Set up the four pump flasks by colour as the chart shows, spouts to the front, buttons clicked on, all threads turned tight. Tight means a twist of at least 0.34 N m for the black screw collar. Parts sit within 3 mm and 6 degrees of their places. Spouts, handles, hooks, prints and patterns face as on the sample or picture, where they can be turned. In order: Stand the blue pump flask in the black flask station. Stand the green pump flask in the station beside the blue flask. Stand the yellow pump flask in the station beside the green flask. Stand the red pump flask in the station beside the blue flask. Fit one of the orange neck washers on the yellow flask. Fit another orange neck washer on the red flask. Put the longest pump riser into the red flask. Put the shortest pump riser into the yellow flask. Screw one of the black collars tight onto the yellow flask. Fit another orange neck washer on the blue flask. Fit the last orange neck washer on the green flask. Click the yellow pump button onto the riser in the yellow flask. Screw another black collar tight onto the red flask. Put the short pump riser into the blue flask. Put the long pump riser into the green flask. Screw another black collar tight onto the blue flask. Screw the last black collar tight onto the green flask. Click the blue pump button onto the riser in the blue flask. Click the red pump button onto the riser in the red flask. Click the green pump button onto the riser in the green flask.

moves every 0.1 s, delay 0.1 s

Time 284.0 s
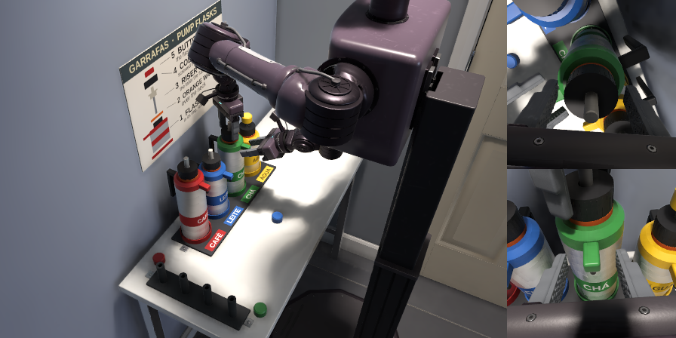C542 R495727527422549539545500589050e606679546 L483717533500600500448500586069e482612466

R523488494500497500500 L504466495
R523492509501494500500 L513470487500501500500
R520497525500490500500e517460545 L522480478500502500500
R514499538500489500500e513450551 L529495472
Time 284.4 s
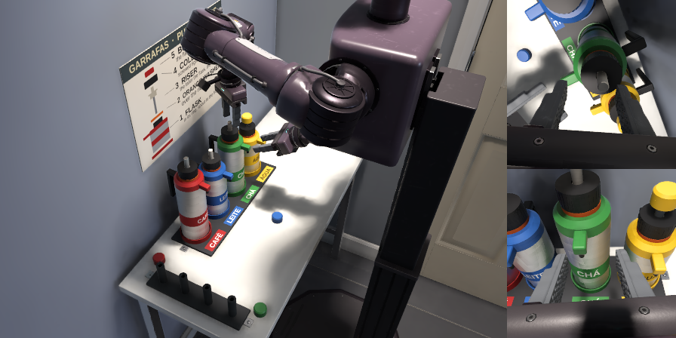C542 R506723528420549534539500592050e614673551 L486702529500600500449500586050e480603462

R508499545500491500500e509449544 L532510469500502500500
R503501545500492500500 L530523470500502499500
R502501542500493500500 L526532472500502499500
R501501533500495500500 L522539476
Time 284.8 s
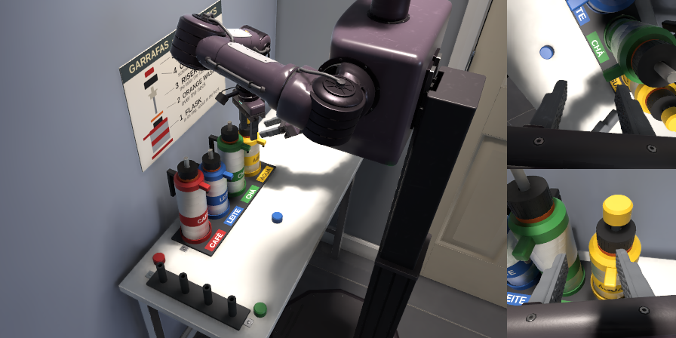C542 R509723545416549523527500596050e618652570 L498707519500600500451500587050e475603456

R501501522500496500500 L520542479500501500500
R501500511 L518543481
L517544482500501500500
L516545483
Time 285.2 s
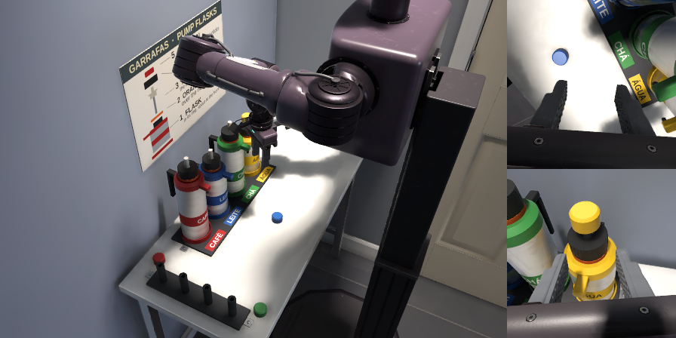C542 R509724556415549518521500598050e619643575 L508728509500600500453500588050e474614457

L516545484e506535502
L515545485e506543496
L515545486500501500500e508543494
L514544486e510543492
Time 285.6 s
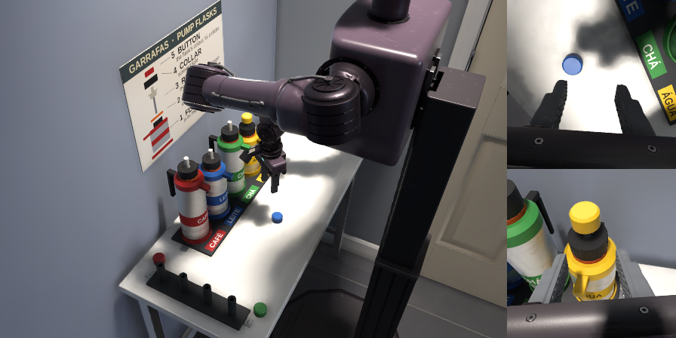C542 R509724556415549518521500598050e619643575 L515748502500600500453500589050e477630457

L514542487e512542490
L511533489e510534489
L508522492e508521494
L504511496e505509498
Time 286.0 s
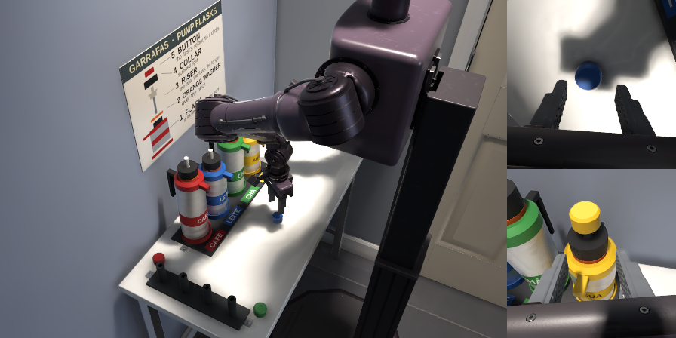C542 R509724556415549518521500598050e619643575 L520765498500600499454501589050e482648453

hold
hold
hold
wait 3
L499499498
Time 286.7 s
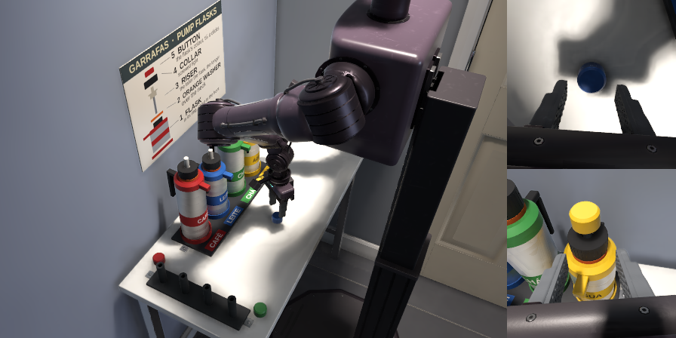C542 R509724556415549518521500598050e619643575 L521767497500600500454500589050e483650453

hold
hold
hold
L501507500
L502514500e508513499
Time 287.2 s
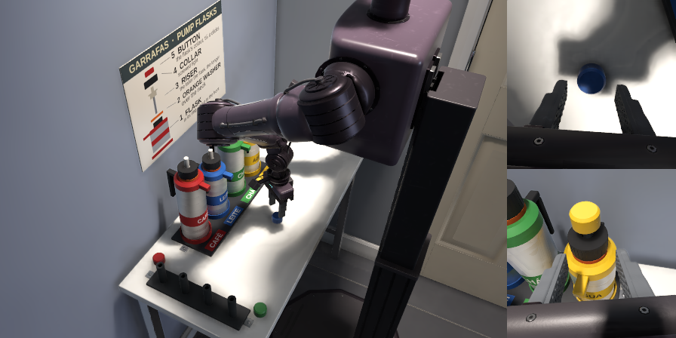C542 R509724556415549518521500598050e619643575 L520766497500600500454500589050e482650453

L502518500e509518495
L501519499e510516496
L500516499
L500512499
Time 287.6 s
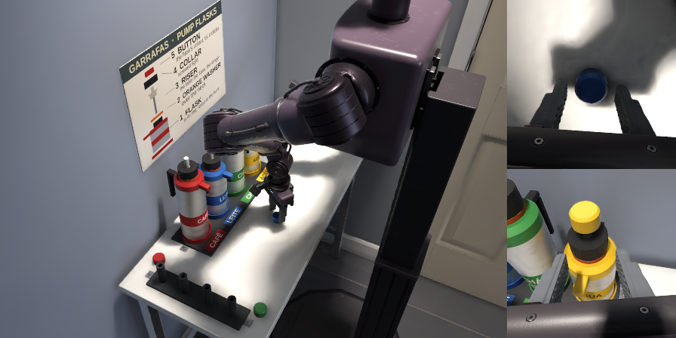C542 R509724556415549518521500598050e619643575 L521774498500600500454500589050e486656451

hold
L501501499
hold
L501500498501501500460
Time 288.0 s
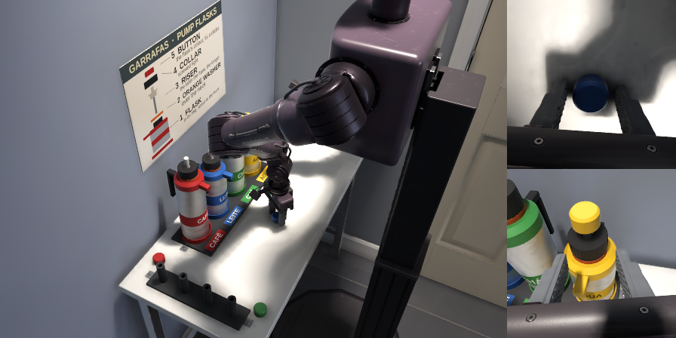C542 R509724556415549518521500598050e619643575 L521777498500600500454500589050e488658452

L500499498501501500460
L500499499500500500460
hold
L501500499500500500464
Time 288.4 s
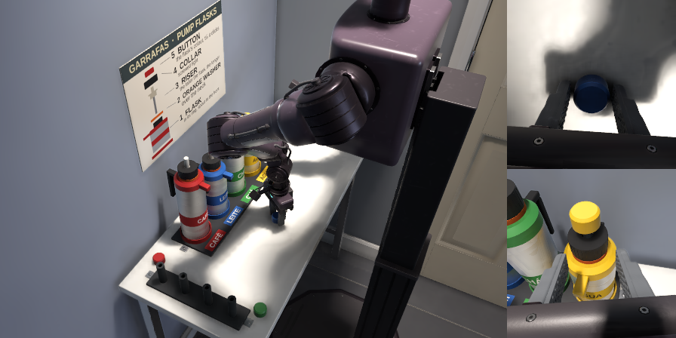C542 R509724556415549518521500598050e619643575 L521777497500600500455500589036e488658451

hold
L500495499
L500486499
L497475499500499500500
